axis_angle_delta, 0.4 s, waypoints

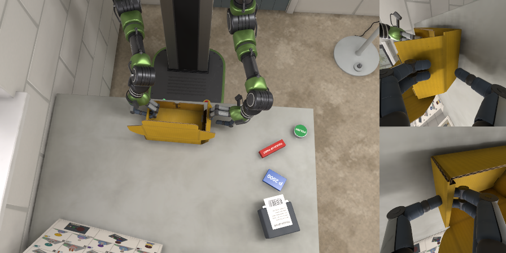R 490 -111 38, 33 32 -89, -5 95 32, 3, tips 0 -8 124, 12 11 129, -12 12 130. L 496 154 75, 7 -86 -50, 14 50 -85, 41, tips 0 30 130, 12 -28 130, -12 -29 131. Base. Camera 969 108 1435, -30 -3 -95, -8 100 -1

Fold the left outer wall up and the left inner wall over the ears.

right position: -0.1 0.2 -0.7; rotation: 0.83 0.50 0.23 0.4; gripper: 0.0; thumb: 0.0 1.3 -0.6; index: 0.0 -1.3 -0.7; middle: 0.0 -1.5 -0.8
left position: 0.0 -5.5 -1.5; rotation: 0.98 -0.17 0.14 11.2; gripper: 4.0; thumb: 0.0 -0.2 -0.2; index: 0.0 0.1 0.0; middle: 0.0 0.0 0.0
base: 0.0 0.0 0.0
